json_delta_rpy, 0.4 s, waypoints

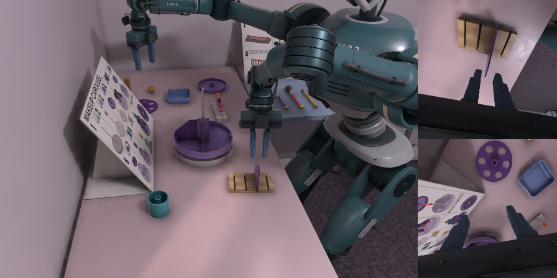R 499 -492 976, -1 -2 -100, -79 -61 2, 66. L 313 14 868, 16 38 -91, -92 38 -1, 22. Base. Camera 731 677 1441, -31 -77 -56, -93 38 0

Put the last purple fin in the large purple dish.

{"right": {"position": {"x": 0.0, "y": -0.1, "z": -0.2}}, "left": {"position": {"x": -0.5, "y": -0.6, "z": -61.8}, "rotation": {"roll": 0.0, "pitch": 0.1, "yaw": 0.0}}, "base": {"forward": -0.1, "left": 0.0, "turn_left": 0.0}}
